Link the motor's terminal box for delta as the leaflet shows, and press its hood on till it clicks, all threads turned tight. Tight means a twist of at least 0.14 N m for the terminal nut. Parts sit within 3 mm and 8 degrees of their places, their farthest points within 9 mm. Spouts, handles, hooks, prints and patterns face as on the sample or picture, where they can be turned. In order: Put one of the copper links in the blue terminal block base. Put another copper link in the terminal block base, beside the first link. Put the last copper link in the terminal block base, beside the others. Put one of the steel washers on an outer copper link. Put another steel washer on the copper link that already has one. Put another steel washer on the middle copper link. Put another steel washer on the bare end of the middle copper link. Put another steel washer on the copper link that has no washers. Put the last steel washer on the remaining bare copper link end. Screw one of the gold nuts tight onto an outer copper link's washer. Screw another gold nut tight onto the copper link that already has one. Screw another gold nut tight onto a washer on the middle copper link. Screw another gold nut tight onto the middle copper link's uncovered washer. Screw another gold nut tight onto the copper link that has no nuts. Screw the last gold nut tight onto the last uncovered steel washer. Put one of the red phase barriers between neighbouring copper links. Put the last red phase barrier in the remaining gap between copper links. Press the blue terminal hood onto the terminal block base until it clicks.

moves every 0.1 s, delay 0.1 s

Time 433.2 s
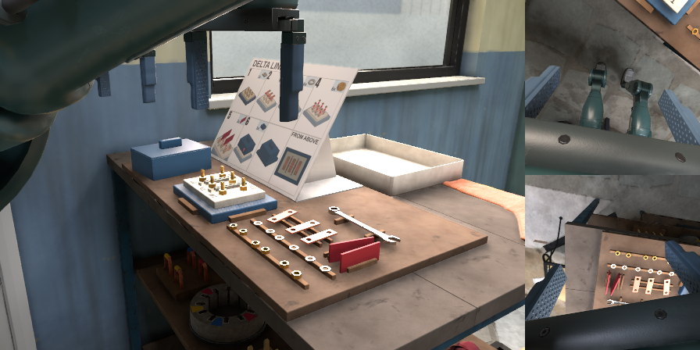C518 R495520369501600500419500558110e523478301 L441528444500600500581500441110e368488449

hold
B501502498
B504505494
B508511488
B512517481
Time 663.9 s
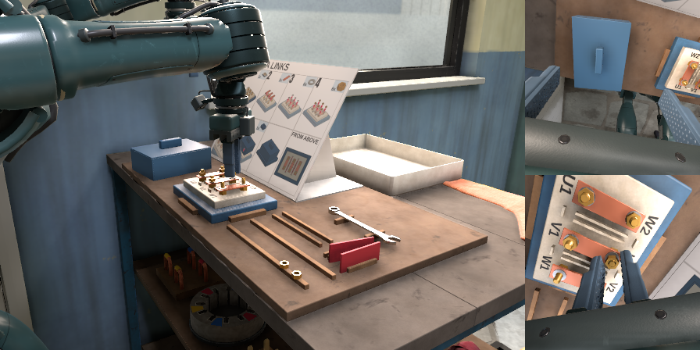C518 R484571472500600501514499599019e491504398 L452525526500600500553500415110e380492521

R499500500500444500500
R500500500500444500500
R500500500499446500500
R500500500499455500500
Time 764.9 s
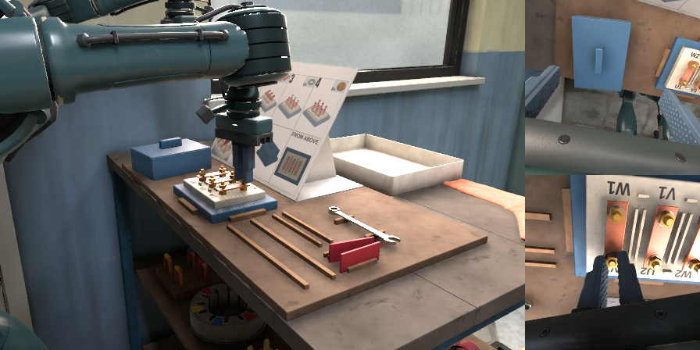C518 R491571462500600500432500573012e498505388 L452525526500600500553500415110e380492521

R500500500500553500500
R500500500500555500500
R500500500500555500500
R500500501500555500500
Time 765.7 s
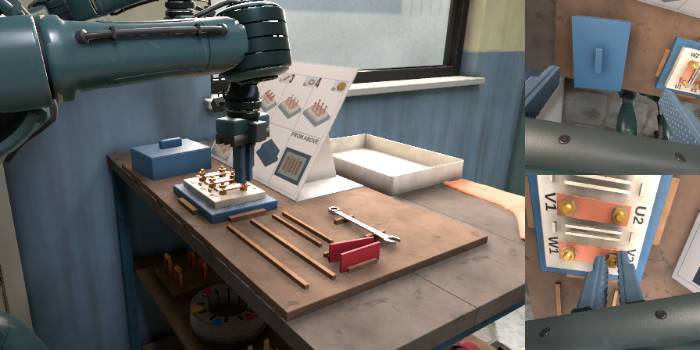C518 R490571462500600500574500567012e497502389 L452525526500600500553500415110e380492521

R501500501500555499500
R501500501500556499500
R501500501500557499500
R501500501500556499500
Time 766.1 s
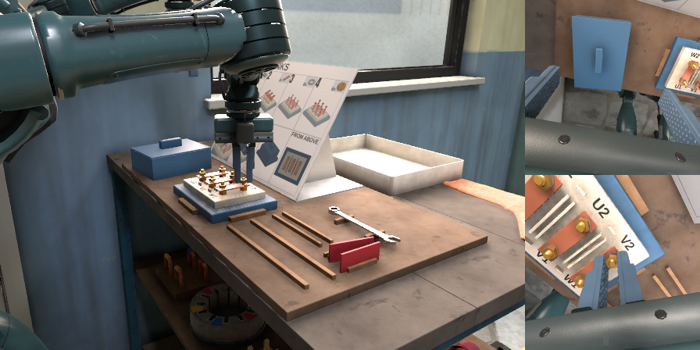C518 R490571462499600500600501504012e497501389 L452525526500600500553500415110e380492521

R501500501500556499500
R502500501500556499500
R502500501500556499500
R502500501500555499500
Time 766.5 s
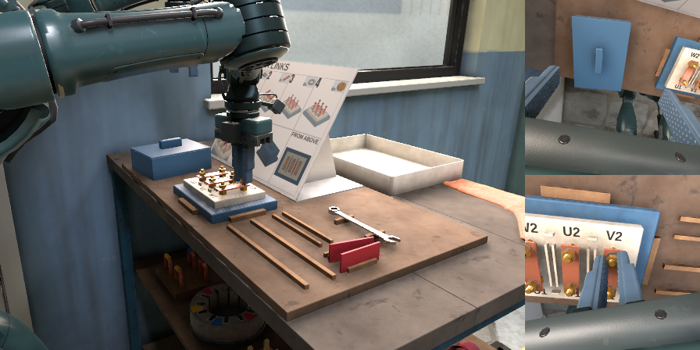C518 R490571462499600500564500423012e496499389 L452525526500600500553500415110e380492521

R502500501500555499500
R502500501500556499500
R502500501500557500500e497492503
R502500501500556500500
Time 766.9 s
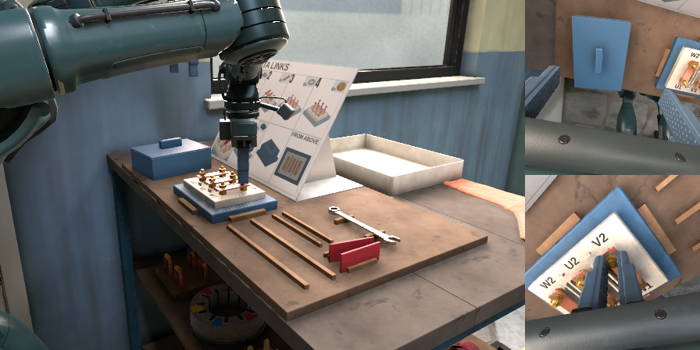C518 R490571462500600500489500401012e496496390 L452525526500600500553500415110e380492521

R502500500500556499500
R502500500499554499500
R502500500499545500500
R502500500500533500510
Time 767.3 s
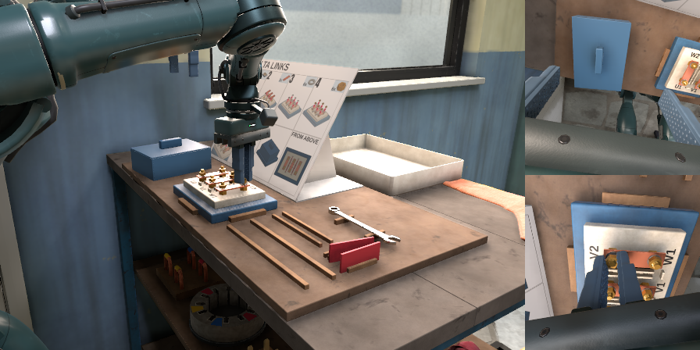C518 R490571462500600500422499437012e494494391 L452525526500600500553500415110e380492521

R502500500500518500507
hold
hold
hold
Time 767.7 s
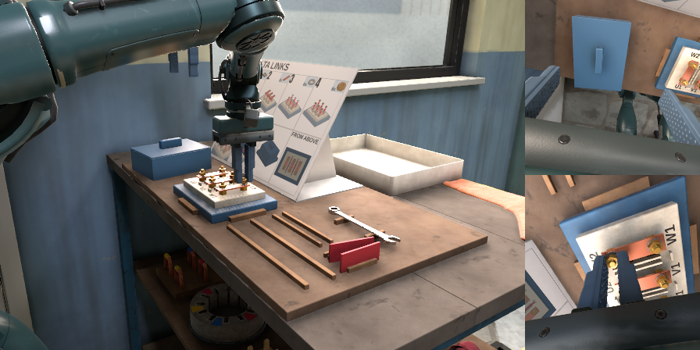C518 R490571463499600500410499456012e494493391 L451525526500600500553500415110e380492521

hold
R500500500500498500500
R500500500500489500500
R500500500500476500500
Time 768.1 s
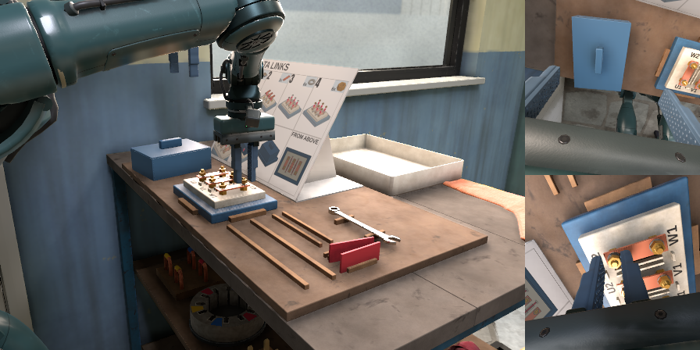C518 R491571463499600500411499455019e494493391 L452525526500600500553500415110e380492521

R500500500500462500500
R500500500500451500500
R500500500500446500500
R500500500500445500500
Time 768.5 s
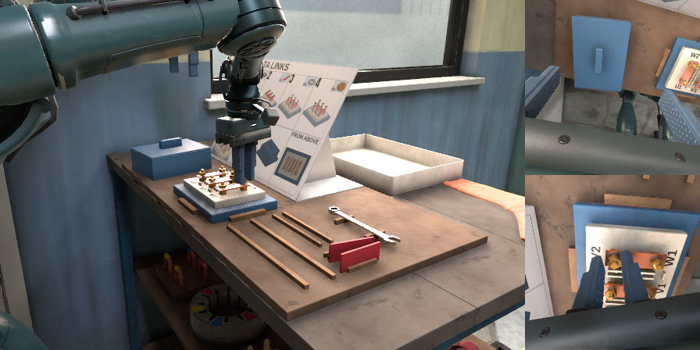C518 R491571463500600500452500412019e495496390 L452525526500600500553500415110e380492521

R499500500500444500500
R500500500500445500500
R500500500500445500500
R500501500500444500500
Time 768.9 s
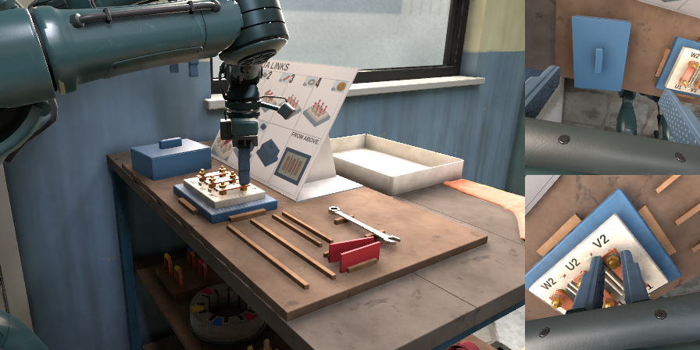C518 R491571463500600500529500404019e496498390 L452525526500600500553500415110e380492521

R500500500500444500500
R500500500500445500500e501502498
R500500500500444501500
R500500500500444501500
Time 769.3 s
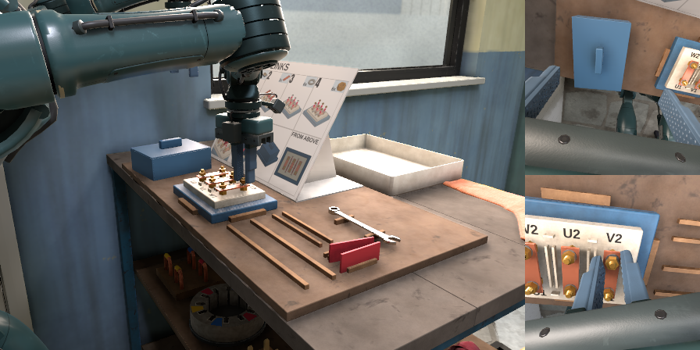C518 R491571462500600500589500455019e497500389 L452525526500600500553500415110e380492521

R500500500500444500500
R500500500500445500500
R500500500500445500500
R500500500500445500500
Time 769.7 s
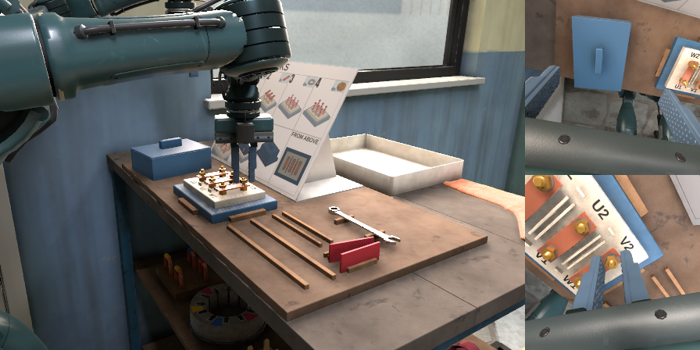C518 R491571463500600500594500533019e497502389 L452525526500600500553500415110e380492521

R500500500500444500500
R500500500500444500500
R500500500500444500500
R500501500500445501500
